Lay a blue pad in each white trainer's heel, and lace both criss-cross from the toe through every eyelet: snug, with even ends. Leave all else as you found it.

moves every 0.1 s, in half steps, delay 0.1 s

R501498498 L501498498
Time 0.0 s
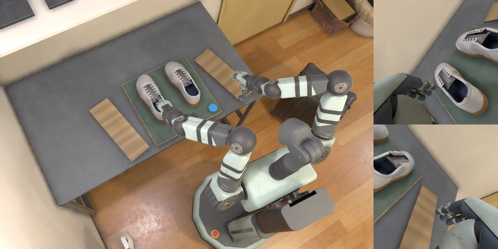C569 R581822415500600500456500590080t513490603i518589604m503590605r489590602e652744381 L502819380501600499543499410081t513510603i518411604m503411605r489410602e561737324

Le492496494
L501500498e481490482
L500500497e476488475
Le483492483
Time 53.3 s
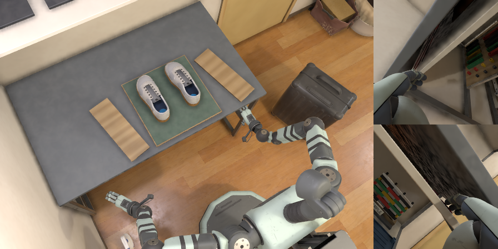C569 R600904417471579554462438569080t512469589i518610590m503611591r490611588e668832372 L448896299477597512586526456081t513531589i517390590m504389591r490389588e493798241

R517502470
R517504473
R516506474e512514492
R515504476e513516490
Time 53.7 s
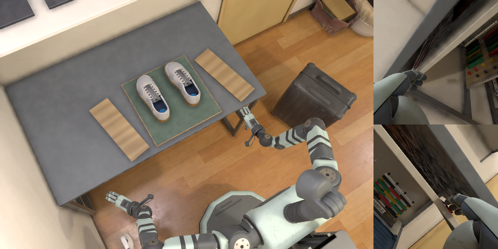C569 R603904410471579554462438569080t512469589i518610590m503611591r490611588e669833371 L448896299477597512586526456081t513531589i517390590m504389591r490389588e493798241

R513504477
R511502478
R511498480
R509486486
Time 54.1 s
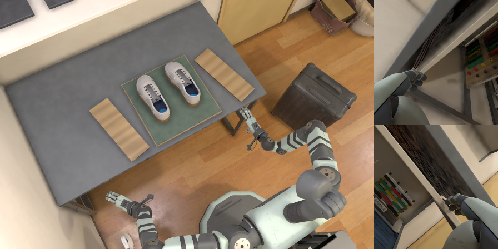C569 R606905406471579554462438569080t512469589i518610590m503611591r490611588e671836370 L448896299477597512586526456081t513531589i517390590m504389591r490389588e493798241

R506474489
R512470479e521492499
R523474459e534508487
R534484437e555532468
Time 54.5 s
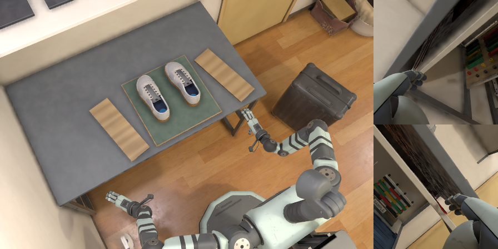C569 R607901403471579554462438569080t512469589i518610590m503611591r490611588e674835370 L448896299477597512586526456081t513531589i517390590m504389591r490389588e493798241

R540490427e576548446
R538494438e572546441
R527494458e554530454
R512498479e525514476
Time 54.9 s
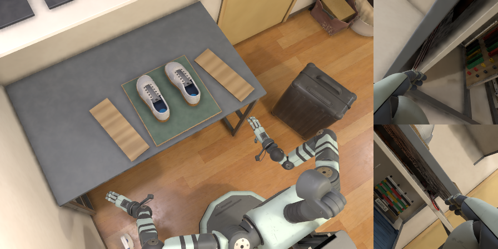C569 R614899391471579554462439569080t512469589i518610590m503611591r490611588e687843360 L448896299477597512586526456081t513531589i517390590m504389591r490389588e493798241

hold
R501500498
hold
hold
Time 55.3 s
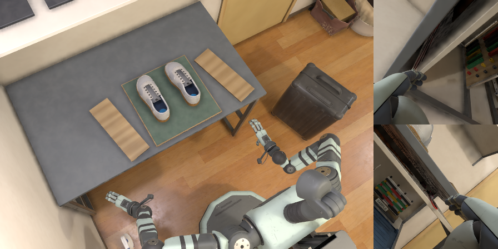C569 R616899387471579554462438569080t512469589i518610590m503611591r490611588e690844357 L448896299477597512586525456081t513531589i517390590m504389591r490389588e492798241

Rt500502502i499498503m500494503r500499501
Rt500508507i497491508m500467506r499484507
Rt501514512i496484512m501438492r500443503
Rt501517512i496482511m502437472r501430481
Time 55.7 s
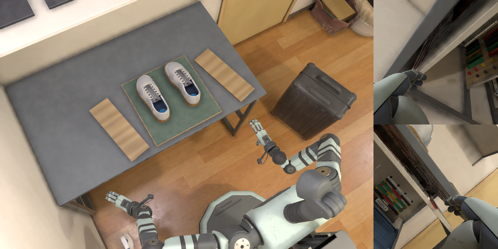C569 R616899387471579554462438569080t512471591i516608593m503601595r490607590e690845357 L448896299477597512586526456081t513531589i517390590m504389591r490389588e492798241

Rt502514508i498486507m502459466r502444460
Rt499509503
hold
hold
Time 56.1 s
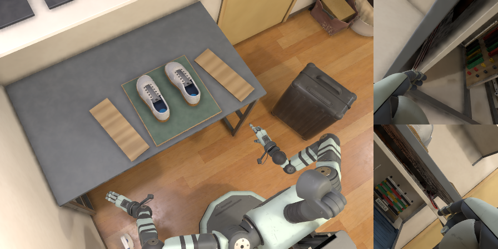C569 R616899387471579554462438569063t514488603i513589604m505537565r491534561e690845357 L448896299477597512586526456081t513531589i517390590m504389591r490389588e492798241

hold
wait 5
R500498503502500501500t501503501i500496501
R499496504503500503500t501511502i500491502e505502497
R498494509505500504500t500514502i499488502e506506492
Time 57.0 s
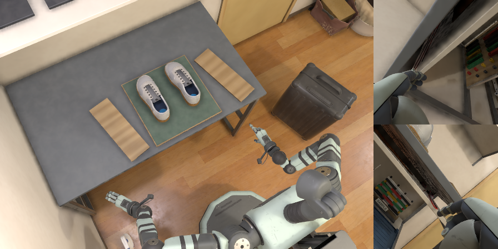C569 R616899387471579554462438569059t512490603i513588604m505536563r491533556e690845357 L448896299477597512586526456081t513531589i517390590m504389591r490389588e492798241

R495494512507500504500t500515501i500488501e504508493
R493492518511500506500t500512500i500489500e499510492
R491492521512500507500t500511500i500491500e499514489
R490488525515500510500t500510500i500491500e497516487
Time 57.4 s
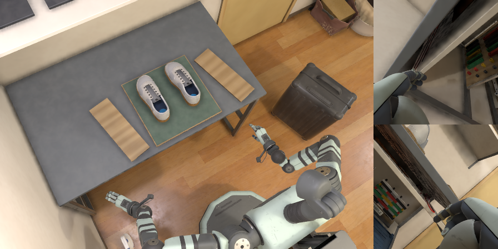C569 R615897390468575558464434566035t513507605i513573606m505536563r491533556e690846355 L448896299477597512586526456081t513531589i517390590m504389591r490389588e493798241

R486488527516498508500t500510500i500490500e495518488
R484486528518498510500t500509500i500489500e493520486
R487486528518500510500t500502500i500494500e492520488
R488488527515500510500t500503500i500495500e490520487
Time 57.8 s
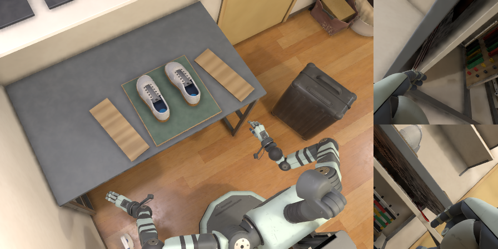C569 R612895396464565566468424557018t513518605i513561606m505536563r491533556e690850353 L448896299477597512586526456081t513531589i517390590m504389591r490389588e492798241

R487488528515500510500t500502499i500495499e487522487
R490488528515500510500t501507499i501491498m500500498r500501498e486522486
R490490525515500507500t500502500i500499500m500501500r501500500e486520486
R491490521512500507500e487518487
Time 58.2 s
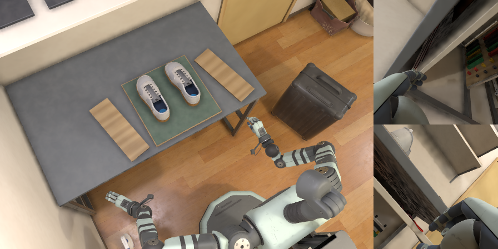C569 R609892402460555573474416548011t513522604i513554605m505536562r491534555e687854350 L448896299477597512586526456081t513531589i517390590m504389591r490389588e493799241

R493492515509500505500m500500501r500500501e489514491
R497496510507500504500e492510494
R498496506e495508493
Ri500501500
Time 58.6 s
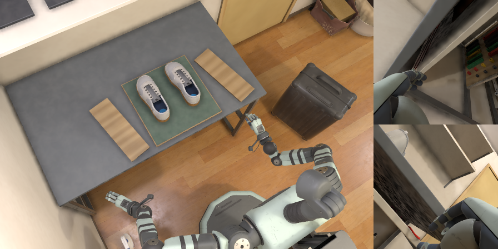C569 R607890406458548577476412542011t513522605i513556606m505537562r492534556e685857348 L448896299477597512586526456081t513531589i517390590m504389591r490389588e493798241

hold
hold
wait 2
R498502512
R492504522
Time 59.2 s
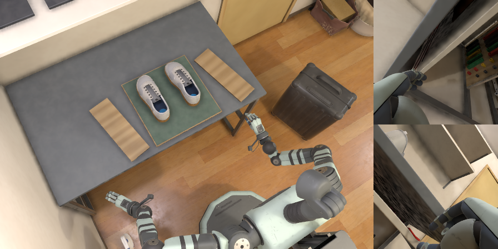C569 R607890406458547577477412541012t513522605i513557606m505536562r491534556e685858347 L448896299477597512586526456081t513531589i517390590m504389591r490389588e493798241

R487506528
R485506531
R486508533
R486506533
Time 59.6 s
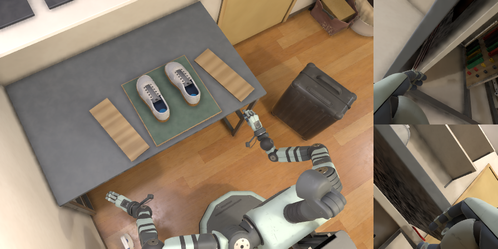C569 R604892413458547577477412541012t513522605i513557606m505536562r491534556e682858349 L448896299477597512586526456081t513531589i517390590m504389591r490389588e493798241

R487506528
R490506525
hold
R499500504
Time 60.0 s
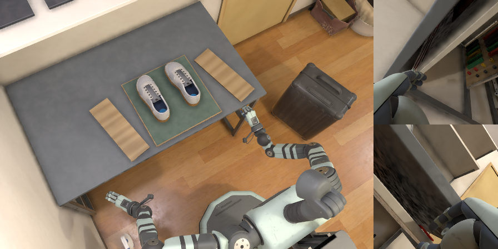C569 R601893419458547577477412541012t513522605i513557606m505536562r491534556e677859350 L448896299477597512586526456081t513531589i517390590m504389591r490389588e493798241

hold
R503498500
Rt500502500i500497500
Rt500505500i500494500
Rt500505500i500494500
Rt499505500i500493500
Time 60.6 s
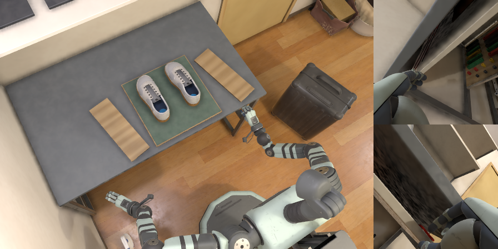C569 R601893419458547577477412541007t513525605i513553606m505536562r491534556e677859350 L448896299477597512586526456081t513531589i517390590m504389591r490389588e493798241

Rt500505500i501493500
Rt500505500i501493500
Rt500505500i501493499
Rt500505500i501493498
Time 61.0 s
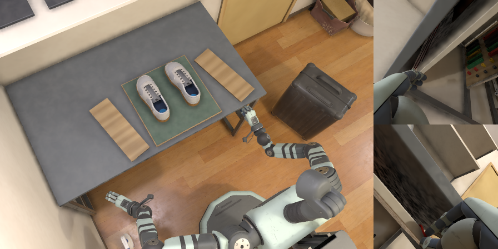C569 R601893419458547577477412541000t513531605i514545606m505536562r491534556e677859350 L448896299477597512586526456081t513531589i517390590m504389591r490389588e493798241

Rt500505500i501494498
Rt500506500
Rt500507499
Rt500508499
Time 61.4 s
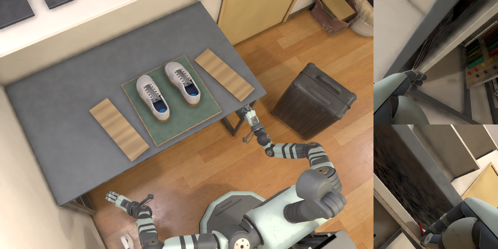C569 R601893419458547577477412541000t512533606i514542605m505536562r491534556e677859350 L448896299477597512586526456081t513531589i517390590m504389591r490389588e493798241

hold
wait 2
Rt501510497i500496499r500500499
Rt502512497i501494498m500500497r500500497
Rt501512497
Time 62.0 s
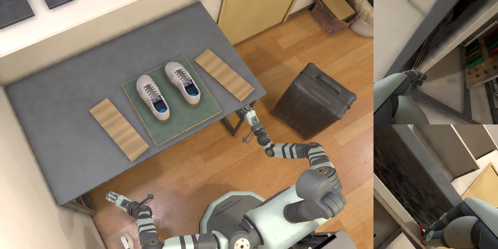C569 R601893419458547577477412541000t512535606i514544606m505537562r491534556e677859350 L448896299477597512586526456081t513531589i517390590m504389591r490389588e493798241

Ri501492497
Rm500500497r500500498
Rr500500498
R502498494r500500498 L503494500
R506498484497498500500m500500497r500501498 L507484501500502500500
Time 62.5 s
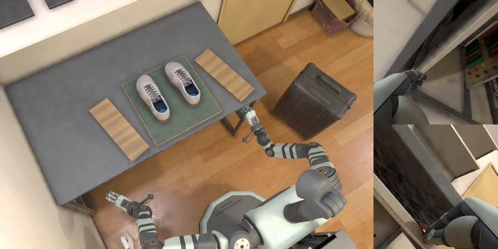C569 R601893419458547577477412541000t511538605i514545606m505537559r491534552e677859350 L448896299477597512586526456081t513531589i517390590m504389591r490389588e493798241

R513496472494496498500 L513470503500506500500
R519494458493496496500e541488495 L523446506500510500500e512486448
R520488451491494495500e546484494 L532430508498512499500e517488429
R517478452491492492500 L536426509498514499500e518474447
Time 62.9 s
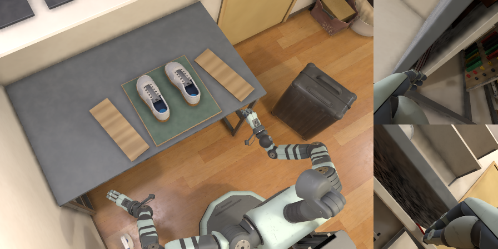C569 R603893414457551575475414544000t511538605i514545606m505538556r491535550e682857350 L451890300478597512584526452081t513531589i517390590m504389591r490389588e494796235

R513468456489490491500t501503499i500497499m500499500 L537424512500516500500e515444479
R505442465488486490500t501500499m500499502r500500502 L535418514500518500500e517404514
R499412473488480490500m500499504r500499503 L537410512498518499500e526376537
R494394476487476487500m500500504r500499504 L539408512498518499500e538368552
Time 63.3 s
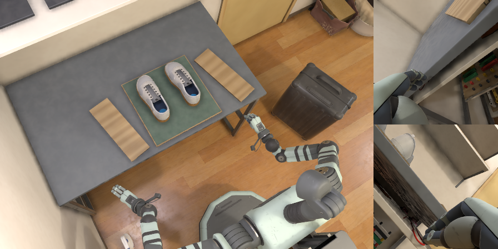C569 R605886404455559567466419548000t511536605i514545606m505537557r491535550e692849351 L458875302480597515578525443081t513531589i517390590m504389591r490389588e497786229

R491392477487476487500t501506498i501493498m500500502r500500501 L543412514500518500500e548378558
R491388477487476487500m500500499 L548418524500520500500e557390566
R491390477486476489500m500500498r500501498 L551426532498522499500e562404569
R489390478486476489500t502505498i501495498 L558434543498526499500e565418575
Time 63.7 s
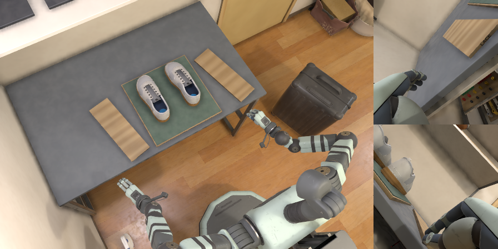C569 R603864399451569554451428548000t511535605i514544606m505536560r491534553e704829356 L467857305482597516570524433081t513531589i517390590m504389591r490389588e507760240

R489392478487476487500i501496499 L560442550498526499500e566432580
R489396475490480490500r500499500 L563456555500528497500e554454563
R489394473491482492500t501506498i501495498 L566464562500528497500e542470543
R487396471494486498500i501495498 L566470565497528497500e531480528
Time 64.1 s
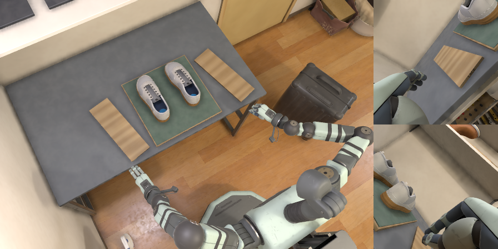C569 R600842395449576540438435545000t512535605i514544606m505537558r491535552e711812355 L480845315486597517556522421081t513531589i517390590m504389591r490389588e520746255

R487398471497490500500 L564472564498528499500e527484527
R483398470502494504500t501505498m500500499r500501499 L564472564498528499500e525486529
R481396469505496509500 L566474565498528499500e525490529
R481398469507498514500 L565472566498528499500e525492529
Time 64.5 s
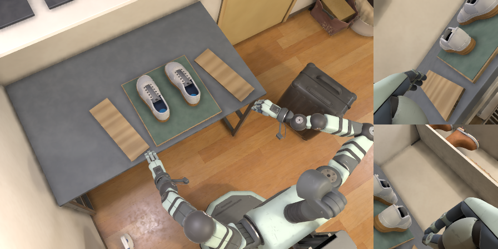C569 R598823389447577535435437541000t512535604i515544605m505537558r491534552e710806357 L492840326490598518542521411081t513531589i517390590m504389591r490389588e527742261

R481398466509500515500 L566472568500528497500e524492530
R481398466510502516500i500496499e463464529 L566472565500528497500e523494532
R478396467510502516500 L564472564500528497500
R478396467510502516500 L561474561498528499500
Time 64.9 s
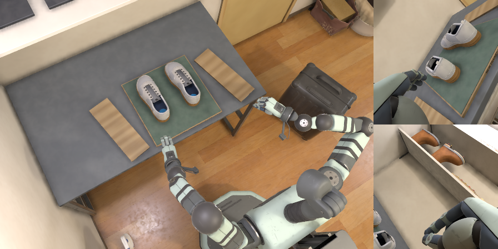C569 R593799383439569539442427537000t512535604i515544606m505537557r491535551e704801362 L508834342495598518521518404081t513531589i517390590m504389591r490389588e533740267

R480398468510502516500t501504498e457444521 L557476557498524499500
R480398468510502516500e456438516 L544482544500520500500
R480398465511502515500e452440515 L530486527501514498500
R478396464511502515500i501497499e446440512 L515492513
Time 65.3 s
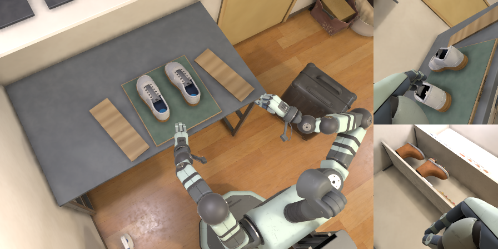C569 R588778377432558544451419532000t512535604i514544606m505537557r491535551e695790367 L520829354499599517504517402081t513531589i517390590m504389591r490389588e537739272

R480398465510502516500
R480398465510502516500e462434492
R481400466510502516500t501504499
R481398466510502516500
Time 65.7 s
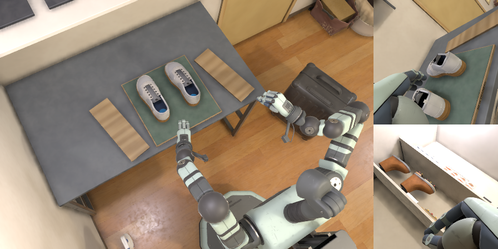C569 R584757370427547549461412526000t512535604i515544606m505537557r491535551e686776367 L522829356500598517501517402081t513531589i517390590m504389591r490389588e537740273

R481406469509502515500
R484426476508500512500
R490450484506500508500
R496474492
